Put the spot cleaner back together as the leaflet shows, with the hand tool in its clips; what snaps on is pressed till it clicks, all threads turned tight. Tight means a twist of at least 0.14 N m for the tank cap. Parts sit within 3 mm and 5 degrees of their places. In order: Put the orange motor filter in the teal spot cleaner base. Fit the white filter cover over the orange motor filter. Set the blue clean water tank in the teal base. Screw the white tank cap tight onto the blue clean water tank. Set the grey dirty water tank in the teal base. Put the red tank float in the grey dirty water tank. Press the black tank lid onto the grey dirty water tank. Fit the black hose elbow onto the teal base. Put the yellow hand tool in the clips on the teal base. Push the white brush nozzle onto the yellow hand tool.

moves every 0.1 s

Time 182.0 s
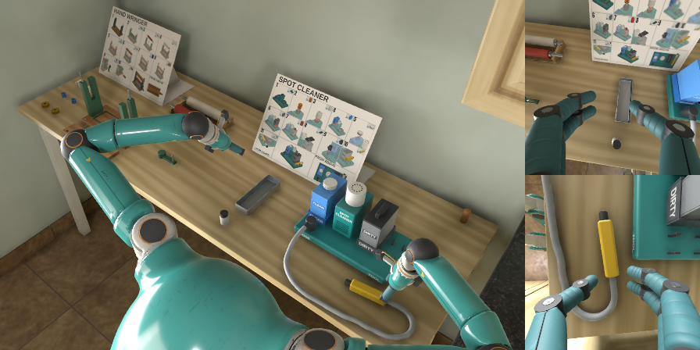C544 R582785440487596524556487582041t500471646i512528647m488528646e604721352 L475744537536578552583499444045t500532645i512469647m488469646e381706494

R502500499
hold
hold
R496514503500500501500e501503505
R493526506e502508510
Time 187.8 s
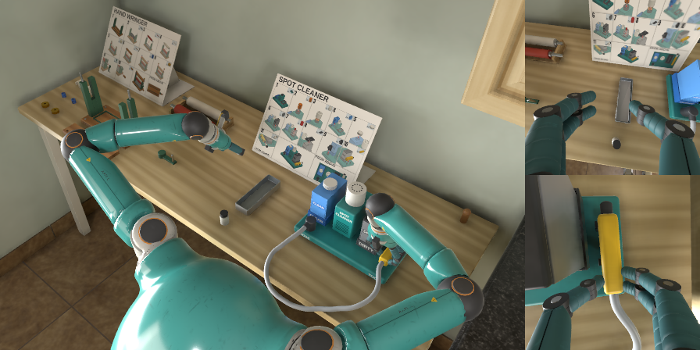C544 R585785468524596511575488435021t500481645i512520646m488520646e599723392 L475744537536578552583499444045t500532645i512469647m488469646e381706494

R500505500
R500505501
R500505501
R500506500
R500505500
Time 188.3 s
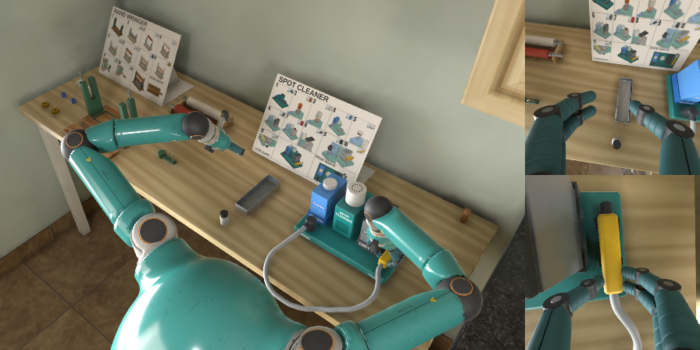C544 R585788468525596510575488435021t500481645i512520646m488520646e599725393 L475744537536578552583499444045t500532645i512469647m488469646e381706494

R499505500
R500505500
R500505500
R500505500
R500506500
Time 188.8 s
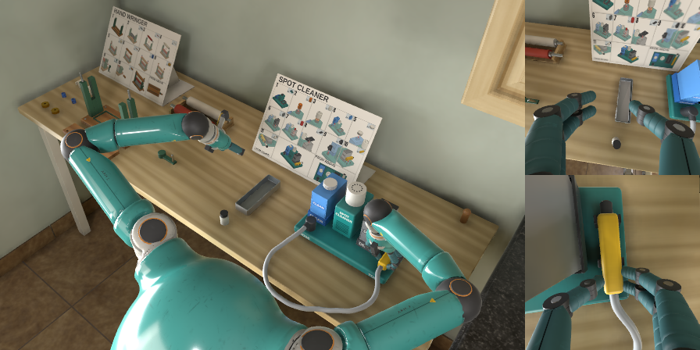C544 R585791468525596511575488435021t500482645i512520646m488520646e599726393 L475744537536578552583499444045t500532645i512469647m488469646e381706494

R500507500t500532483m500472487
R500500500
hold
hold
hold
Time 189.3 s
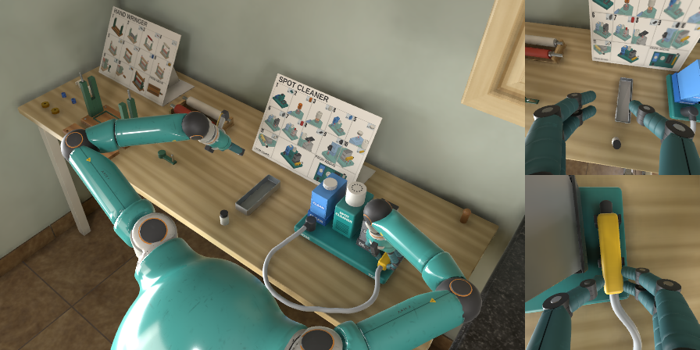C544 R585791468525596511575488435021t500482645i512520646m488520646e599726393 L475744537536578552583499444045t500532645i512469647m488469646e381706494

hold
hold
R500500500499500500500t500519493i500484495m500484494
Rt500502500i500498500m500498500
Rt500499500i500501500m500501500
Rt500498500i500502500m500502500
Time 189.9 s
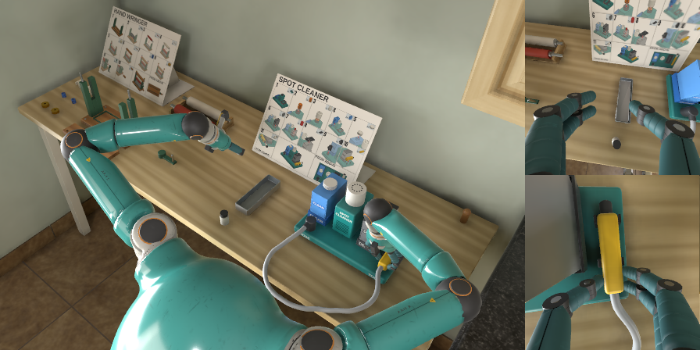C544 R585790468525596510575487435026t500480645i512522647m488523647e599726393 L475744537536578552583499444045t500532645i512469647m488469646e381706494

Rt500497499i500503499m500503499
R499499500t500493500i500506500m500505500
R499493500t500493500i500506500m500506500
R498485499i500504500m500504500
R497478499i500501500m500501500
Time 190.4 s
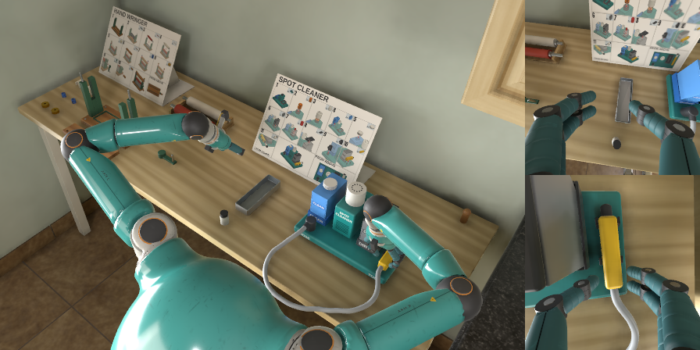C544 R584786467525596510575487435039t500472645i512528647m488528647e599725393 L475744537536578552583499444045t500532645i512469647m488469646e381706494

R495475498501500500500t500498501
R483480498503496500500
R470489497505492499500
R459492496507489498500
R451491496509486498500
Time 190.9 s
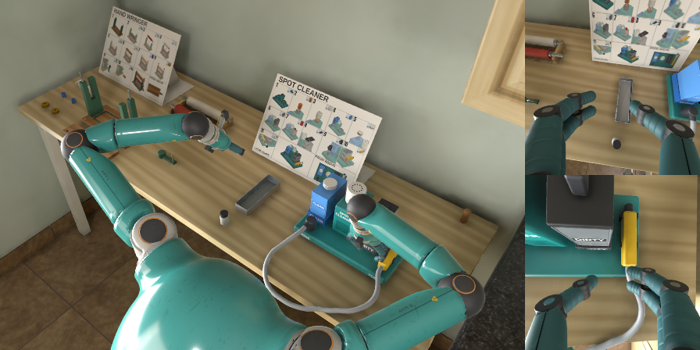C544 R569777466525594522583491445040t500471646i512528647m488528647e599721392 L475744537536578552583499444045t500532645i512469647m488469646e381706494

R447490495510485498500
R448490495509485498500
R447490495509485498500e492494516
R448491495509485498500e488492520
R447490495509485498500e486495524
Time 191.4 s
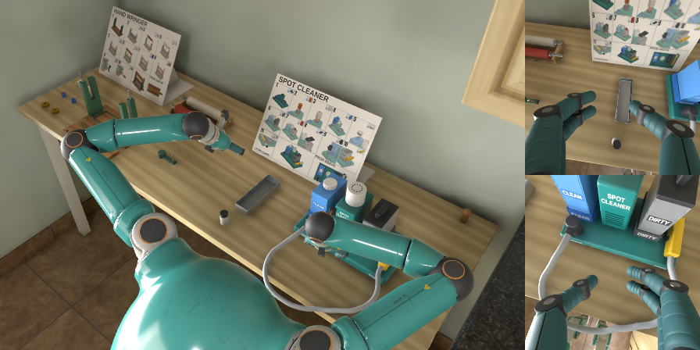C544 R540772464519587545595495470040t500471646i512528647m488528647e595718400 L475744537536578552583499444045t500532645i512469647m488469646e381706494

R448490496509486498500e483498528
R448490498510485498500e479497530
R447489501510484499500e477496530
R449489507510484499500e476497529
R453488515511484500500e478498524
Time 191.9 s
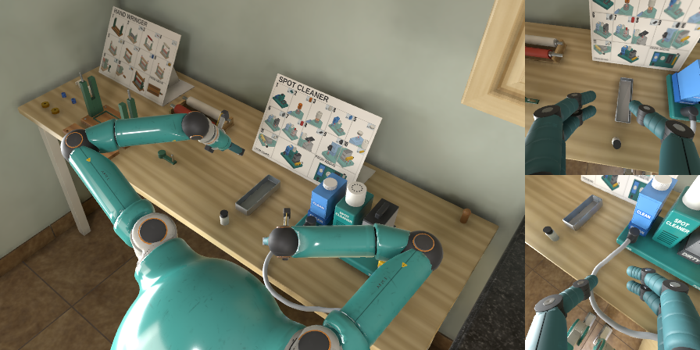C544 R511765466505576565600495498040t500471646i512528647m488528647e583716416 L475744537535578552583499444045t500532645i512469647m488469646e381706494

R456487524511483502500
R460487531510483503500
R465487537510484503500
R469487540510484504500
R471488542509484504500e495508506
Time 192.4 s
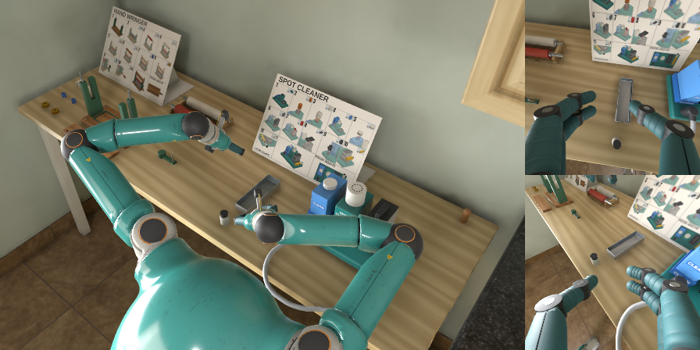C544 R490757485479562576596498528040t500471646i512528647m488528647e575719425 L475744537536578552583499444045t500532645i512469647m488469646e381706494

R473489543509484504500e492508507
R473495544510483505500e494517507
R473504544511481507500e496527506
R479521537512479508500e499538502
R485537528511479509500
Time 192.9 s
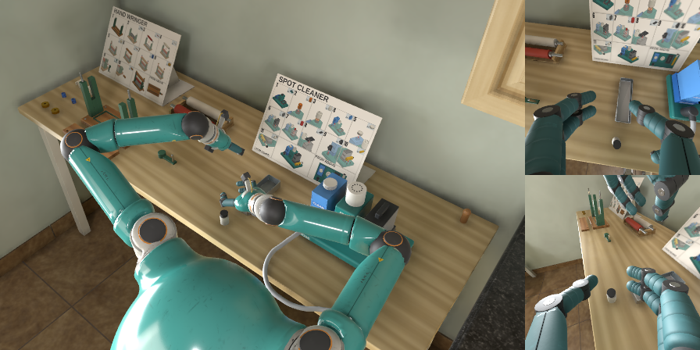C544 R475760507447542573581499559040t500471646i512528647m488528647e572730428 L475744537536578552583499444045t500532645i512469647m488469646e381706494

R493547516509481509500
R499551507508483508500e503548491
R502545502506487506500e501539491
R502533501504491504500
R501516501502496503500
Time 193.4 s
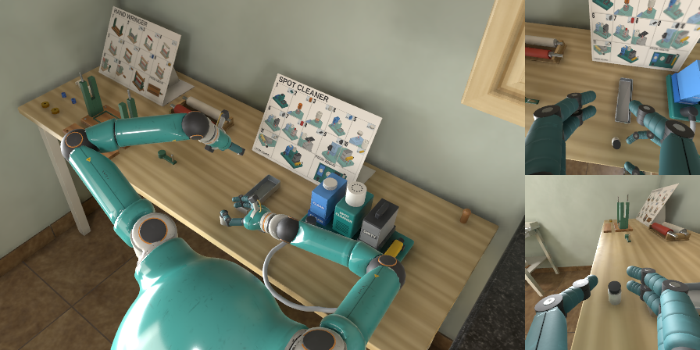C544 R473781510426527561564500577040t500471646i512528647m488528647e572749425 L475744537536578552583499444045t500532645i512469647m488469646e381706494

R501506500
R501501500500500500500
hold
hold
R496510503t500498500i500503500m500503500
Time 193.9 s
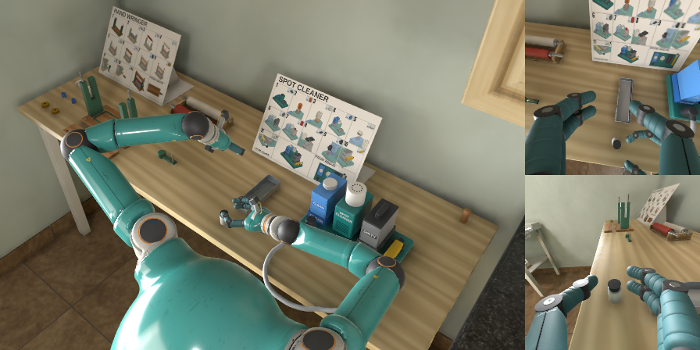C544 R473782510426526561564500577040t500471646i512528647m488528647e572750425 L475744537536578552583499444045t500532645i512469647m488469646e381706494

R491520507
R489524508
R490522508i500501500
R491519507
R493516505
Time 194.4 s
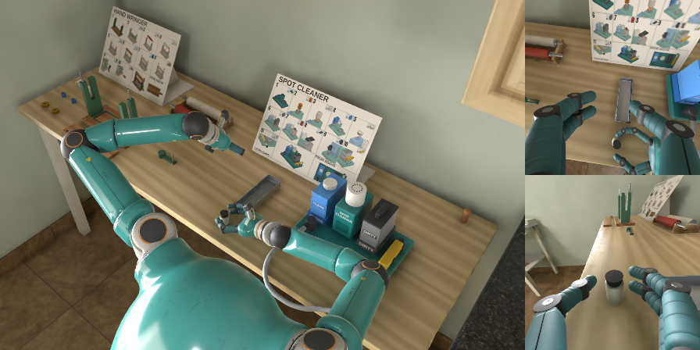C544 R468794514425526561564500577044t500469646i512530647m488530647e564758428 L475744537536578552583499444045t500532645i512469647m488469646e381706494

R496510503
hold
hold
hold
R501499499t500506500i500495500m500495500
R502499498
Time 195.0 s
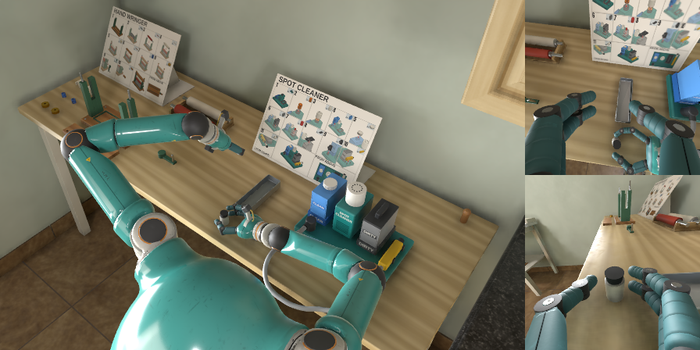C544 R467796514426526561564500577043t500470646i512530647m488530647e562759428 L475744537536578552583499444045t500532645i512469647m488469646e381706494

Rt500506500i500495500m500495500
R501500500t500506500i500495500m500495500
Rt500506500i500495500m500495500
Rt500506500i500495500m500495500
Rt500506500i500495500m500495500
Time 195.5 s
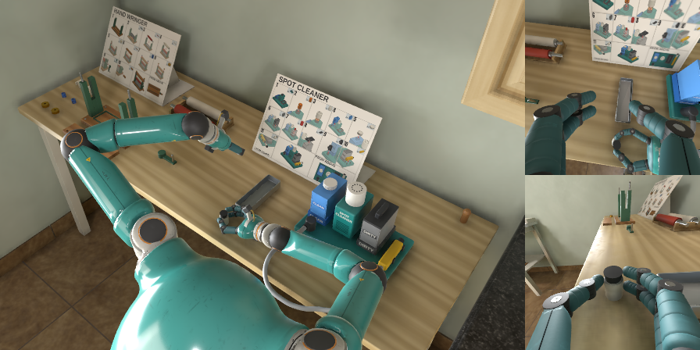C544 R468796514426526561564500577025t500480646i512522647m488522647e563759428 L475744537536578552583499444045t500532645i512469647m488469646e381706494

Rt500501500i500495500m500495500
Rt500507497i500495498m500495498
Rt500521491i500486495m500485495
Rt500533482i500477490m500477490
R500498500500501500500t500535479i500474488m500474488
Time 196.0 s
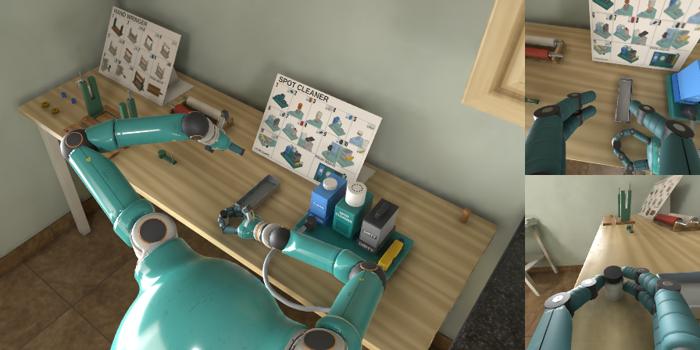C544 R468796514426526562564500577020t500483645i512520646m488520646e563759428 L475744537536578552583499444045t500532645i512469647m488469646e381706494

R501485499497505498500t500534480i500473488m500473488
R505472496494509496500t500533481e510501494
R518466490491512496500m500472488e518500489
R532468485489515497500e524495486
R541473482488515498500e528488484
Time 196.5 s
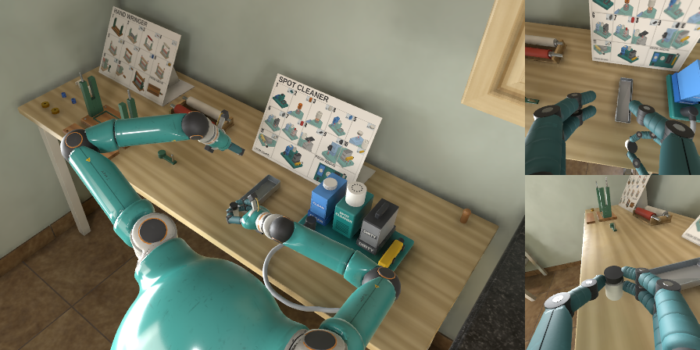C544 R479781509442540571579507561020t500483645i512520646m488520646e570759423 L475744537536578552583499444045t500532645i512469647m488469646e381706494

R546481481487514499500
R548486480487514500500
R549487479487514501500
R548489480487513501500
R548489480488513501500
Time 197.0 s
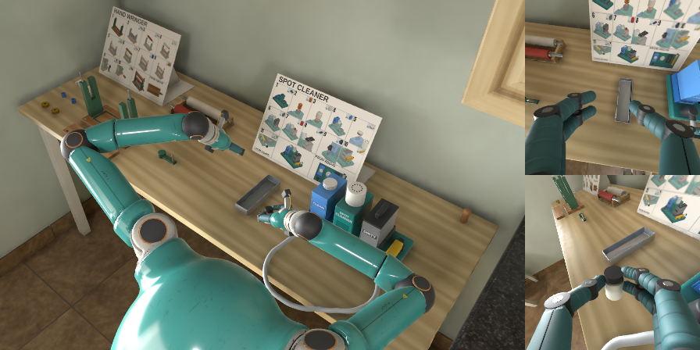C544 R506774498460557571591519536020t500483645i512520646m488520646e586750412 L475744537536578552583499444045t500532645i512469647m488469646e381706494

R549489480488513500500e524474476
R548489480487513500500e521472476
R548487480487513501500e519474474
R547488480488512501500e516476474
R549489481488513501500
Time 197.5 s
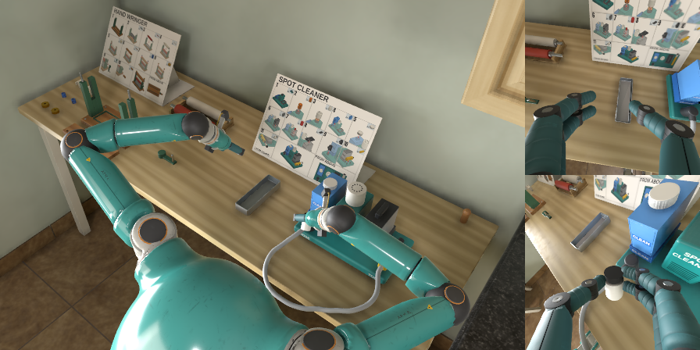C544 R533768486476573564596526508020t500483645i512520646m488520646e597736397 L475744537536578552583499444045t500532645i512469647m488469646e381706494

R548489481487513501500
R548488480487513500500
R548488480488513500500
R547489481488512501500
R549489481487513501500
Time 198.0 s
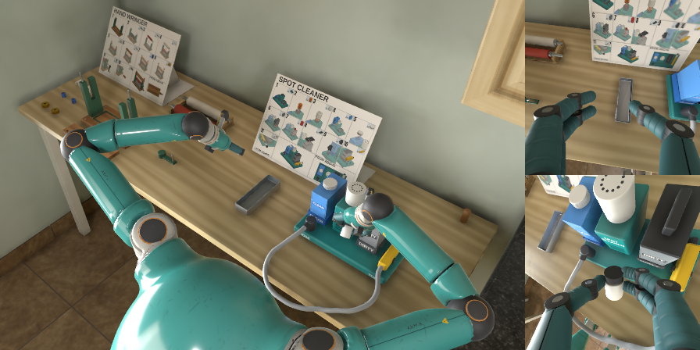C544 R560762475488586549594526478020t500483645i512520646m488520646e603726383 L475744537536578552583499444045t500532645i512469647m488469646e381706494

R548488481487513500500
R549488480488513500500
R548489480488513501500e501486487
R548489481487513500500e500485490
R548489481487513500500
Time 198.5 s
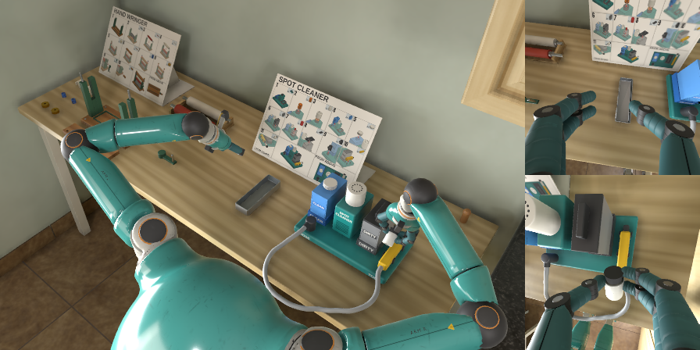C544 R587756463497596529585518450020t500483645i512520646m488520646e603719375 L475744537536578552583499444045t500532645i512469647m488469646e381706494

R548489481488513500500
R549489481488513500500
R549491481487513501500
R548494481487513501500
R544500483488514501500
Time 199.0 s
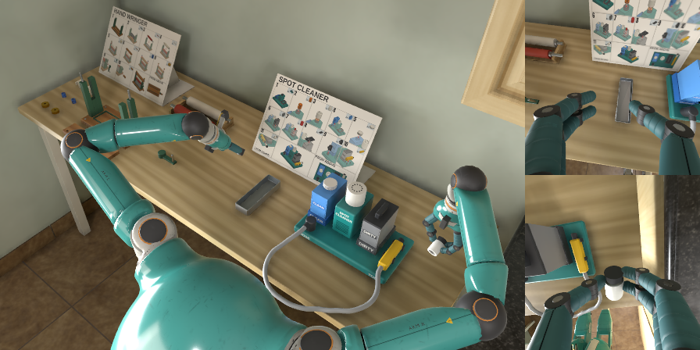C544 R614752452499600506569505427020t500483645i512520646m488520646e602715377 L475744537536578552583499444045t500532645i512469647m488469646e381706494

R532509488490513502500
R518515493492510503500t500532482m500472487
R508511497
R502504499499502500500
hold
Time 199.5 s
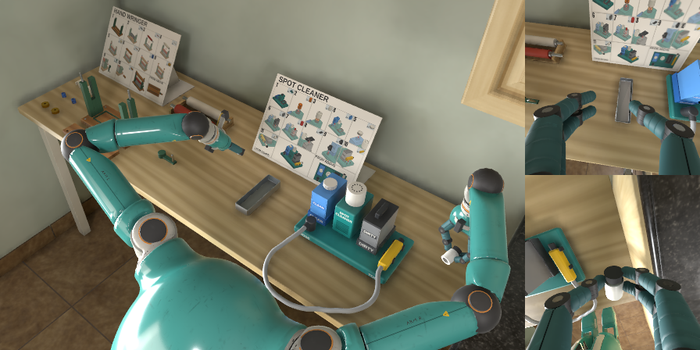C544 R621756449495600497559500419020t500483645i512520646m488520646e602716382 L475744537536578552583499444045t500532645i512469647m488469646e381706494

R500500500500500499500
hold
B501500501
B505500510
B514499527
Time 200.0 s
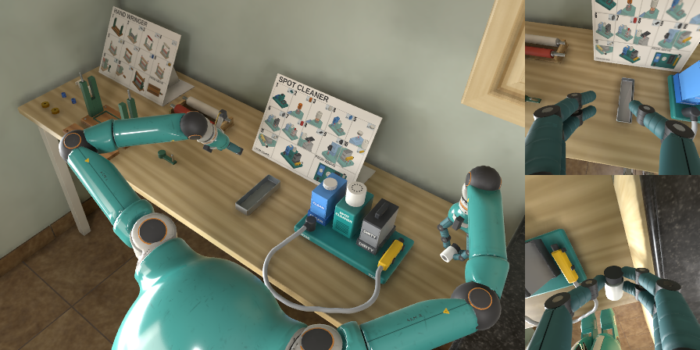C544 R621756453496600497561500421020t500483645i512520646m488520646e602716383 L472743537534578553584499446045t500532645i512469647m488469646e381706494

R500501502 B523499545
B529499556
B530499559
B528499555
B522499544
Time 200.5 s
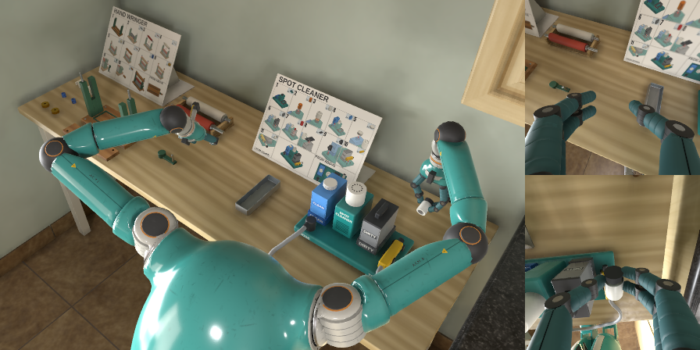C544 R613756495497600496576500435020t500483645i512520646m488520646e609716422 L451744548523578559593499464045t500532645i512469647m488469646e370706486

B514499528
hold
hold
hold
hold
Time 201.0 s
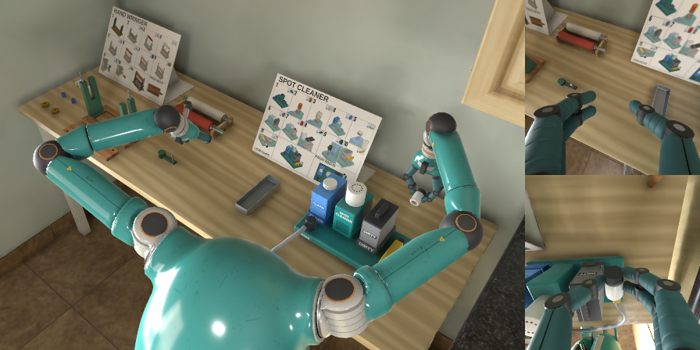C544 R611756501497600496578500437020t500483645i512520646m488520646e610716431 L447743548521578559594499467045t500532645i512469647m488469646e368706484

hold
hold
hold
R500488499e498492500 L513500492499498498500t500499501i500502500m500501501
R501480500e496485500 L527500484497496496500t500496501i500505500m500504501
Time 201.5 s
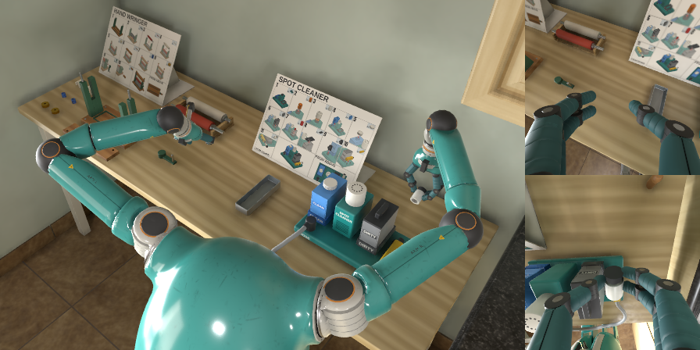C544 R611753501497600496578500437020t500483645i512520646m488520646e609714431 L451744546522578559595497469045t500532645i512470647m488469647e369706485

R503497501t500532483i500472487e498492501 L537499478495494495500t500496500m500505500
R504522501 L542500474495493495500t500495500i500505500m500506500
R503537501 L545499473495493494500t500497499i500502499m500503499
R502546500 L546502473494493494500t500488497i500508498m500509498
R501542500 L546499473494493493500t500497499i500503499m500503499
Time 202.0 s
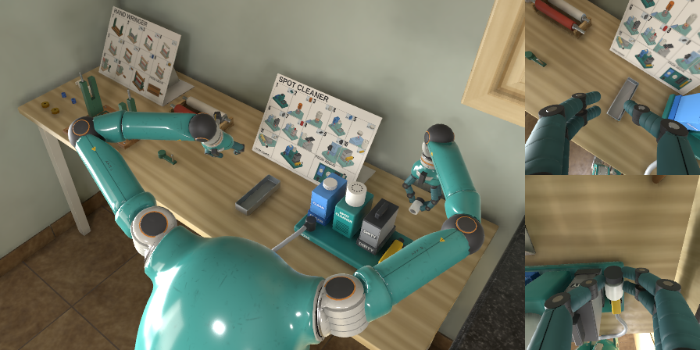C544 R613768501497600496578500437020t500483645i512519646m488520646e611718430 L475744532523582553597484483027t500522644i512477646m488478646e385701501

R500539500 L546500472494493493500t500489497i500509498m500509498
R500533500 L546500472494493493500t500503502i500499501m500498501e548487521
R500524500 L546500472495493493500
R500513500 L546500472495493494500
R500503500501500500500 L546499472494493493500
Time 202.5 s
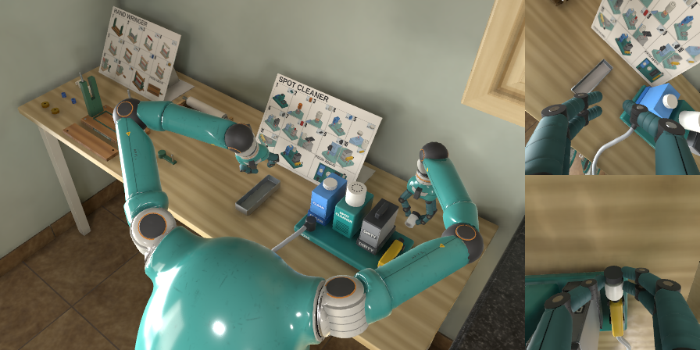C544 R613781501497600496578500437020t500483645i512519646m488520646e612725429 L498744517526584548596473497028t500523646i512478646m488478646e413695513

L546500472494493493500t500501500
L545501472494493493500e552492502
L545501472494493493500e550492498
L545500472494493493500e550496496
L545500473495493494500e549497493
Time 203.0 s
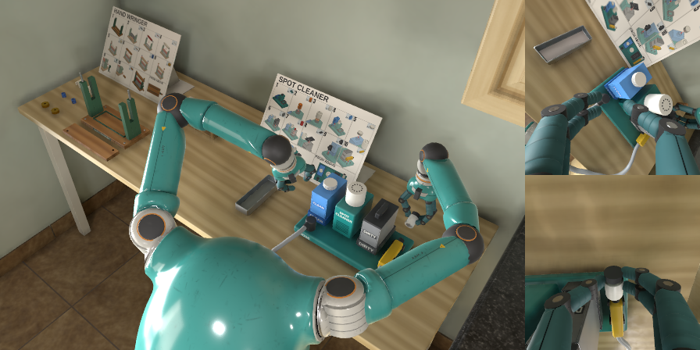C544 R613781501497600496578500437020t500483645i512519646m488520646e612725429 L526744500530586541591461516029t500524646i512478646m488477646e442692514

L546500473495493493500e548497489
L546501472494493493500
R500499500 L545500472494493493500
L546500472495493493500
L545501472495494493500
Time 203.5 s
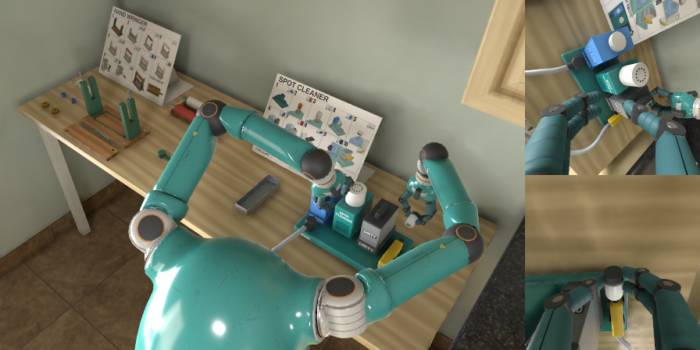C544 R613781501497600496578500437020t500483645i512519646m488520646e612725429 L551744484535587536582454533029t500524646i512478646m488477646e468692506

L545502471494493493500
L545503472494493492500
L544509473495492491500e534507476
L541519475495492490500e532511477
L532532480495491490500
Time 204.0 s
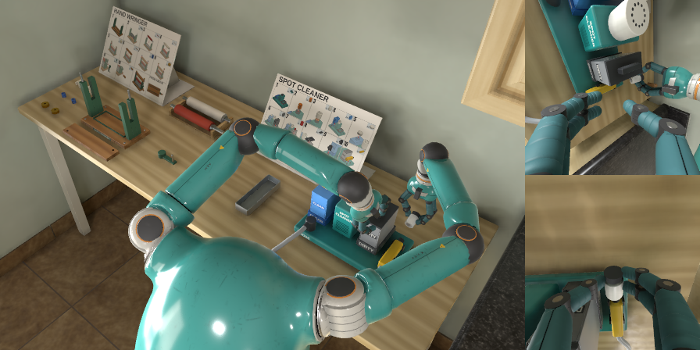C544 R613781501497600496578500437020t500483645i512519646m488520646e612725429 L575751469542585533568447550029t500524646i512478646m488477646e488696493

L522543486496491490500
L513547492498492490500
L505547496499493491500
L501541499499494492500
L500531500499496494500
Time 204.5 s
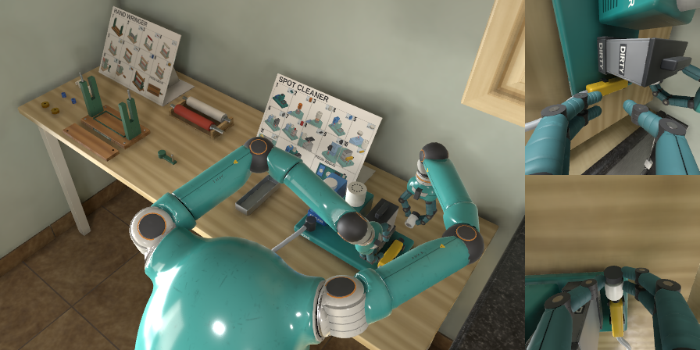C544 R613781501497600496578500437020t500483645i512519646m488520646e612725429 L580774466550579536551439561029t500524646i512478646m488477646e496710491

L499516500
L499505500
hold
hold
R500505499499500501500 L503505496499501500500
R500511498498499502500 L506510492499502500500
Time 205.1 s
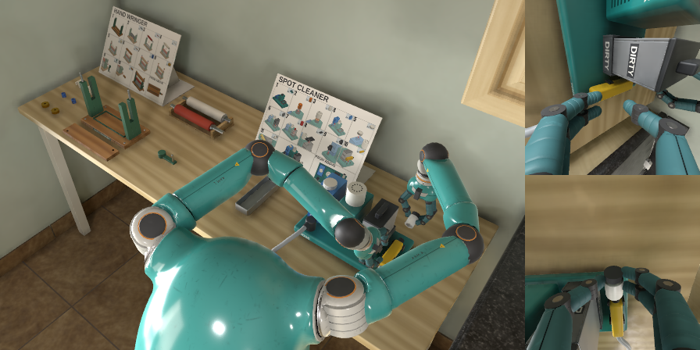C544 R613782501496600496578500437020t500483645i512519646m488520646e612725429 L581778465551578535550439562029t500524646i512478646m488477646e496714491

R500513499497499502500 L506513492499503500500
R500512499 L505514493499503499500
R499512500498499501500 L503515497
R500510500498499501500 L503514500
R500506500 L504510504
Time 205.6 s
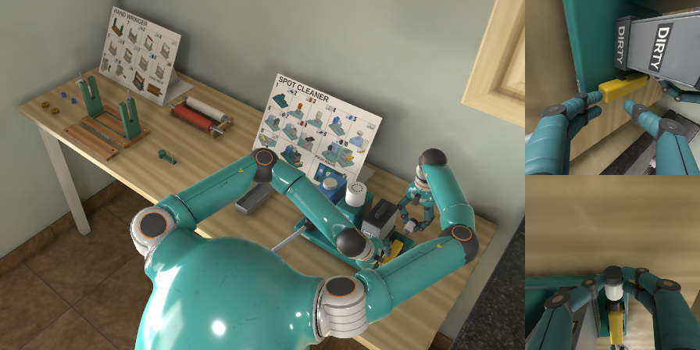C544 R612788501494599492579500438020t500483645i512519646m488520646e611729431 L583785462553578533552440561029t500524646i512478646m488477646e498719490

R500502500 L504504506
L505502508
L506502508i500499501
L506501508e501498499
L506501507i500498501
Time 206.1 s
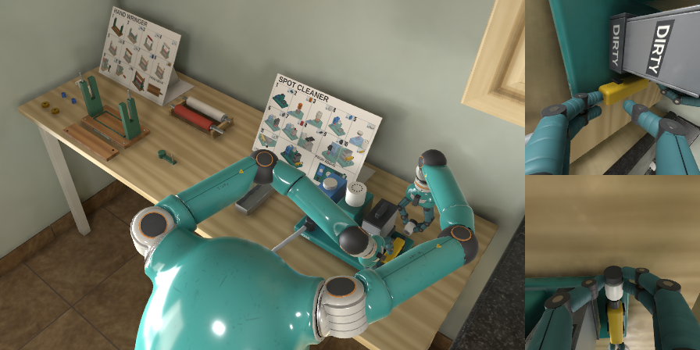C544 R612789501493599491579500438020t500483645i512519646m488520646e611729431 L585786465553578532552440561029t500524646i512478646m488477646e498720490

L506501507
L505501506i500497501
L504501504
Li500497502
hold
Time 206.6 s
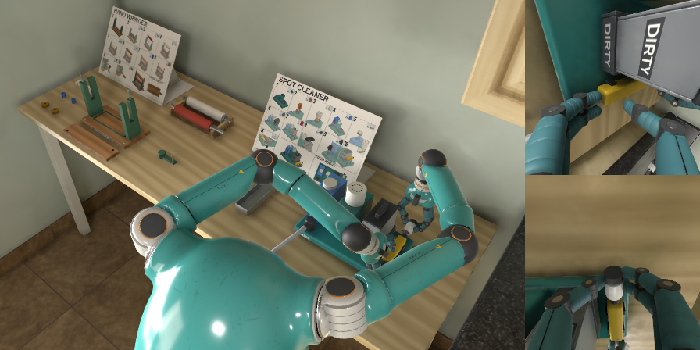C544 R612789501493599491579500438020t500483645i512519646m488520646e611729431 L587786467553579532552440561030t500524646i512477647m488477647e498720490

hold
hold
hold
R501501500
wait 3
R500501500
R500503498499501501500 Li500498501
R499504497
R498502497499501501500
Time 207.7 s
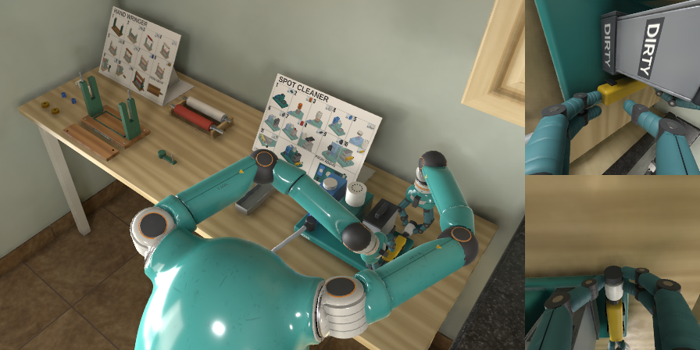C544 R612790500493599491578500438020t500483645i512519646m488520646e612730431 L587786467553579532552440561030t500524646i512477647m488477647e498720490

R498501497
R499501497
R498501497
R498500496
R502500501 L501500500500500500500
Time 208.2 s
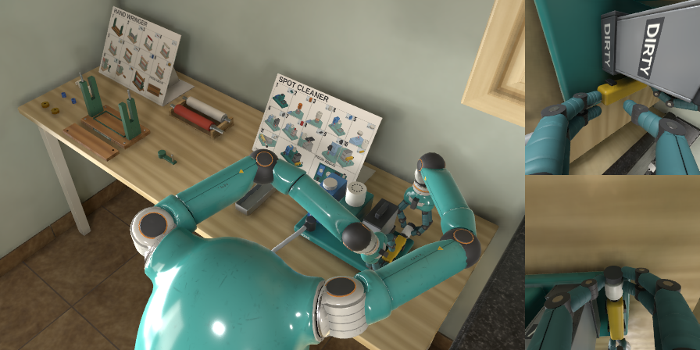C544 R610790498492599490578500437020t500483645i512519646m488520646e612730429 L587786467553579532552440561030t500524646i512477647m488477647e498720490

hold
L501501500
hold
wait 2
R501501499 Li500498500
R500502498
